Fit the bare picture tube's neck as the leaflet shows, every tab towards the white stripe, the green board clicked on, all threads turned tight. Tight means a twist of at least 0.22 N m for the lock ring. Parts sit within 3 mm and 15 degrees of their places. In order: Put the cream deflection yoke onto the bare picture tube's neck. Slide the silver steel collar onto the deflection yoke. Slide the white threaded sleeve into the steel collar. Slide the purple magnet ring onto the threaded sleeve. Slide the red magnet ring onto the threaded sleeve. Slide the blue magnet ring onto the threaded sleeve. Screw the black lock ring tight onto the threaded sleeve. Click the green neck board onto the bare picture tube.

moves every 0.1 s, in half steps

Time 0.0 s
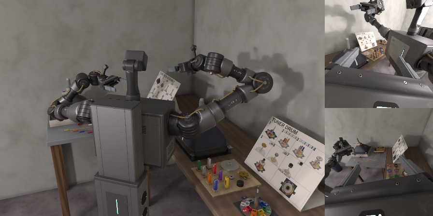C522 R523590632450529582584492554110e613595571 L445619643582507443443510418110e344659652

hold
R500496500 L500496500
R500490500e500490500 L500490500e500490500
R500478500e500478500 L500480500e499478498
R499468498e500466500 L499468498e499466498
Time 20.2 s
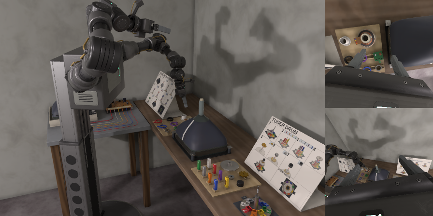C522 R499535571571529564568492428110e456540472 L540674704527596500497500400072e494575749

L531582557499512503500
L533582554499512503500e488554509
L530578553500510500497e494550502
L525568546500508500500
L521554535500508500500
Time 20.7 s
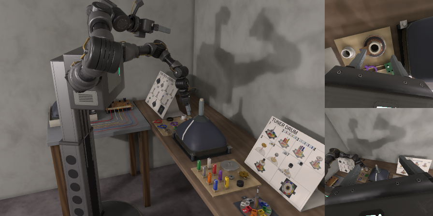C522 R499535571571529564568492428110e456540472 L548694718524597497488500401069e493587750

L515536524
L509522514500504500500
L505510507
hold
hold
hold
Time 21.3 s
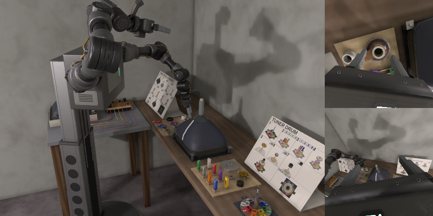C522 R499535571571529564568492428110e456540472 L550698720524597496485500401069e494590749

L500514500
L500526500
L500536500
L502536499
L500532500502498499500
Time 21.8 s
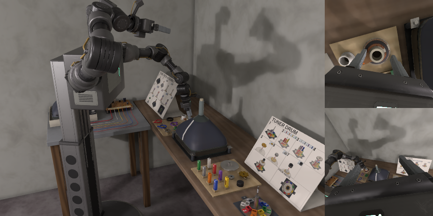C522 R499535571571529564568492428110e456540472 L550705720524597496486500401069e496593747

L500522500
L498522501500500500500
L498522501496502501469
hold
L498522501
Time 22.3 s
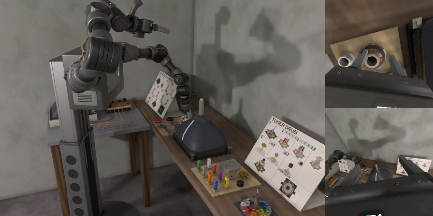C522 R498535570571529564568492428110e456540472 L550706721526597499486503401055e496594746

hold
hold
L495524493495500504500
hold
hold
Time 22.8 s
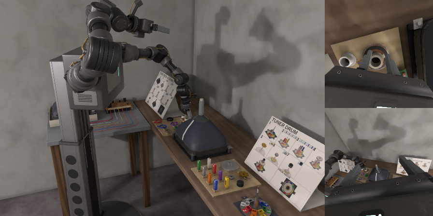C522 R498535570571529564568492428110e456540472 L550706721526597500487503401039e496594746

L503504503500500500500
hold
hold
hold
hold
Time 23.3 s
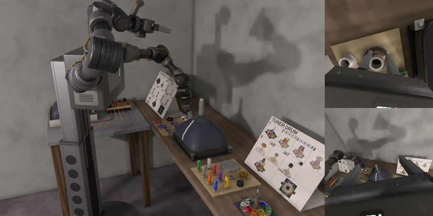C522 R500535571571529564568492427110e456540472 L551706722526597500487504401038e496594746

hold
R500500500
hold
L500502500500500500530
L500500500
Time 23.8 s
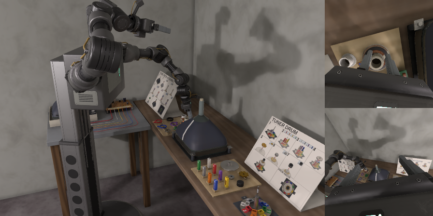C522 R500535571571529564568492428110e456540472 L551706722526597500487503401042e496594746

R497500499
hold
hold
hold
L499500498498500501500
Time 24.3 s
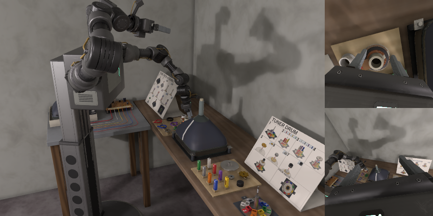C522 R499535571571529564568492428110e456540472 L551706722526597500487503401068e496594746

L495498493496500501500
L493490492494502502500
L494474496
L498464501498500501500
L502468499
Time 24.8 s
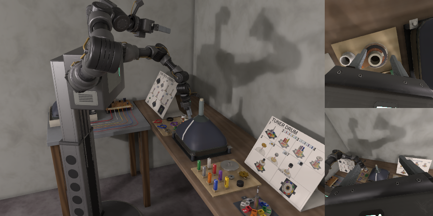C522 R499535571571529564568492428110e456540472 L550702721525597497486500401068e494592748

L500478500
L500488500
L500494500
hold
hold
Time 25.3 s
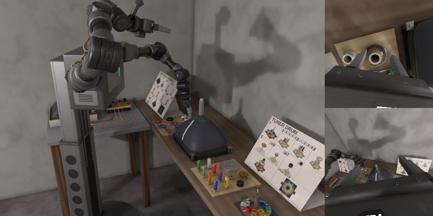C522 R499535571571529564568492428110e456540472 L550698721525597497486500401068e494590749

hold
L487500505
L476500509
L471500513501502502500
L476500511
L488500507
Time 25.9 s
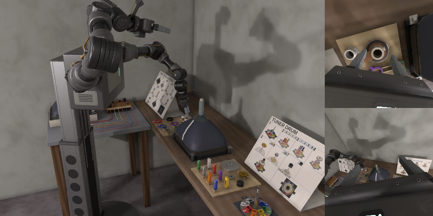C522 R499535571571529564568492428110e456540472 L545698723524597497485500401068e490590752

L494500502
hold
hold
hold
L500512500
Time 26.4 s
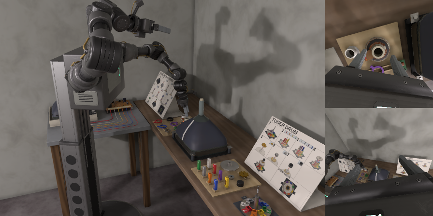C522 R499535571571529564568492428110e456540472 L544698723524597497485500401068e490590752

L500526500
L500536500499500498500
L500536500
L500532500
L500522500
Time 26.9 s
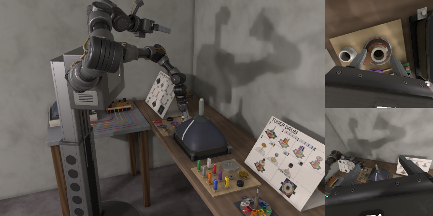C522 R499535571571529564568492428110e456540472 L545707723525597497485500401068e491594750

L500514500
hold
hold
hold
L500500500500500500470
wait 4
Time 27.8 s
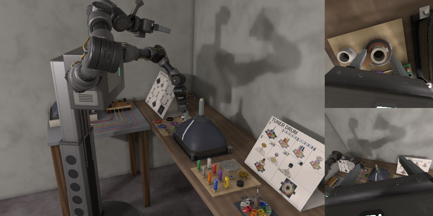C522 R499535571571529564568492428110e456540472 L545708723525597496485500401061e492595749

hold
hold
hold
hold
L499500498500500500493
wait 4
L500486500
L499466498
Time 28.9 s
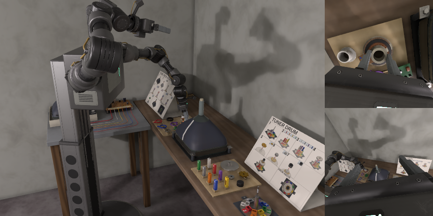C522 R499535571571529564568492428110e456540472 L544708723524597497485500401043e492595750

L503436490500494500500e490462514
L503414480500488500500e495454510
L506402464500476500500
L510400452500466500500
L514402444500462500500
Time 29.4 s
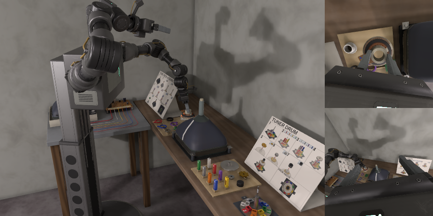C522 R499535571571529564568492428110e456540472 L545687716525597500501500400043e491585751

L515402441500462500500
L514402439500460500500e544452463
L512402440500460500500e544448458
L512402440500460500500e548446451
L512402440500460500500e547432442
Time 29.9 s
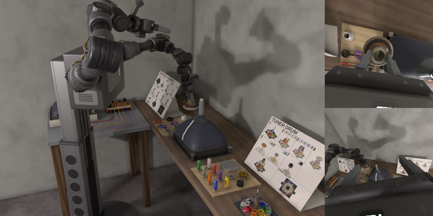C522 R499535571571529564568492428110e456540472 L549663702523597508534500406043e501574742

L514400439500460500500e544410435
L510404441500462500500e537398427
L511404438500460500500e531396421
L511410438500460500500e523402417
L512420434500460500500e519410408
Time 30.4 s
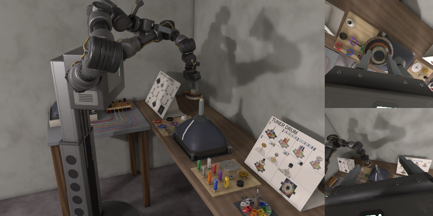C522 R499535571571529564568492428110e456540472 L552639687519597515565500424043e510549724

L512434429500462500500e519426406
L514448422500460500500e523450404
L515464418500462500500e523464400
L517480413500462500500e521474394
L516490411499464498500e522488396
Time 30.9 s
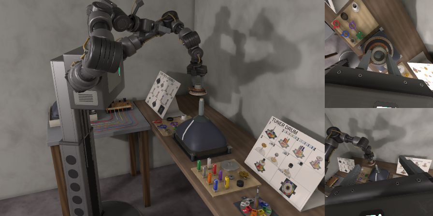C522 R499535571571529564568492427110e456540472 L556628667512597521587500451043e516536698

L513500421499470498500e521506411
L512506434499476498500e518512427
L507508455500482500500e510508445
L504504471500490500500e503500463
L502500487500496500500e500498483
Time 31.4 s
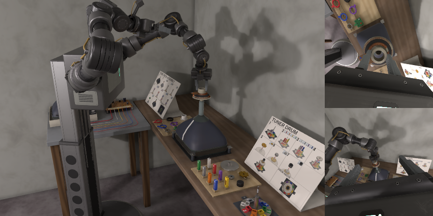C522 R500535571571529564568492427110e456540472 L558629651508597523595500469043e519538681

Le500498494
L498498501
hold
hold
hold
L498506501
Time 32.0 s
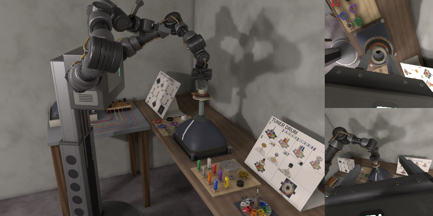C522 R499535571571529564568492428110e456540472 L558629651508597523595499469043e519538680

L498514501498498501500
L500524500
L502528499
L500532500
L497532499
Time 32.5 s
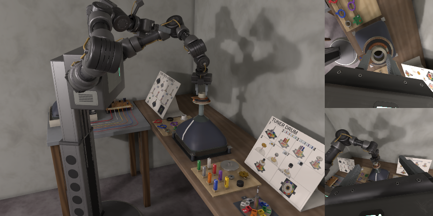C522 R500535571571529564568492428110e456540472 L558637651507597522595500470043e521542681

L498532501
L498532501
L498534501
L500534500
L500542500
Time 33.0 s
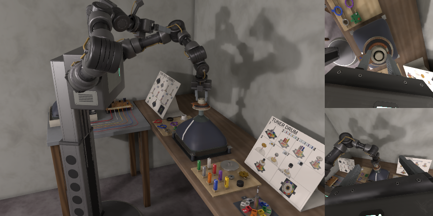C522 R499535571571529564568492428110e456540472 L558646651507597522595500470043e524548680

L500546500e509528490
L498552501e509530490
L498550501
L500544500
L500538500
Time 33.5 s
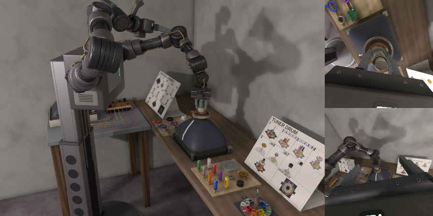C522 R499535571571529564568492428110e456540472 L558659651507597522595500470043e526557679

L500528500
L498520501
L500512500
L500508500
L498504501
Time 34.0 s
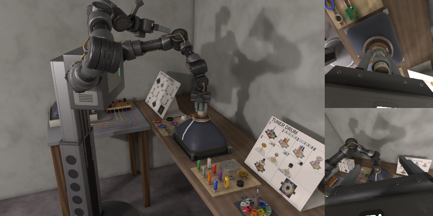C522 R499535571571529564568492428110e456540472 L559663651507597522595500470043e527561678

L498504501
hold
hold
L500502500500500500525
L500500500
L500498500
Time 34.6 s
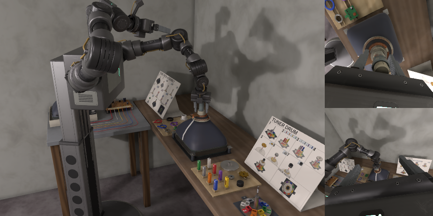C522 R499535571571529564568492428110e456540472 L558663651507597522595500470063e527561678

hold
hold
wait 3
L498484501
L498464501
L500436500
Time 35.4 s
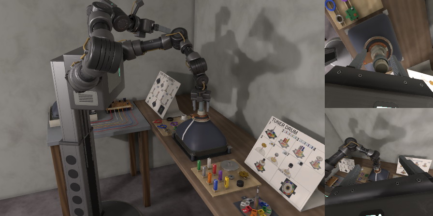C522 R500535571571529564568492428110e456540472 L558660651507597522595500470068e526558679

L498418501e484440508
L491408505e478432516
L480412516500504500500e475432526
L457436539500516500500
L434466563502528499497
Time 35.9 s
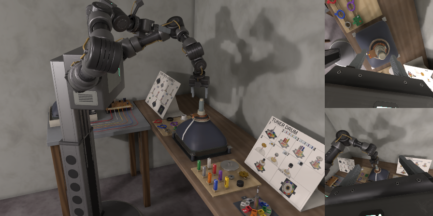C522 R499535570571529564568492428110e456540472 L554639654509597522594499466068e521543686

L417494575502534499500
L415510576503536501500
L418532573503538501500
L426552565503538501500e486524567
L435574556502536499500
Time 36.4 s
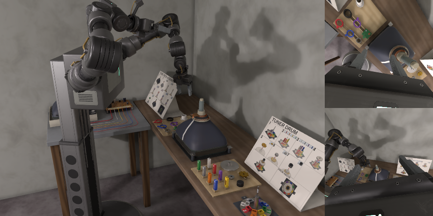C522 R499535571571529564568492428110e456540472 L534644673517597519578499438065e515542708

L443586548502534499497
L449596542502534499500e512590545
L455600540502534499500e508606546
L457602539502534499500e497620561
L458602537502532499500e483622564
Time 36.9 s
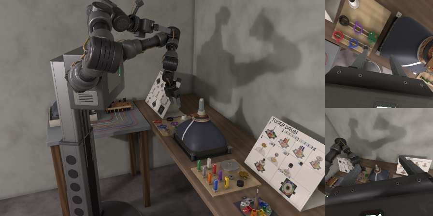C522 R499535571571529564568492428110e456540472 L521668684523596515555500417062e516565721

L458600537501532497500e468622569
L457600535501532497497e450622578
L459600532499534498500e425616585
L462602531499532498500e416602580
L476588522499528498500
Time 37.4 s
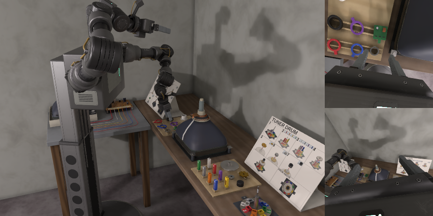C522 R499535571571529564568492428110e456540472 L510695692527596509529500404059e503595739

L489572510499522498500
L496550501499516498500
L500530500499510498500
L501514497
L501506497497502499500
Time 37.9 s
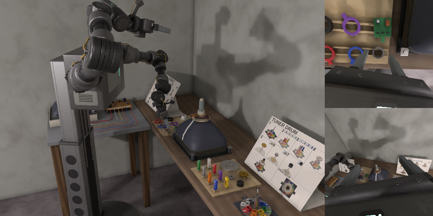C522 R499535571571529564568492428110e456540472 L509707694529596506517501401059e495603745

hold
hold
hold
hold
L502512499
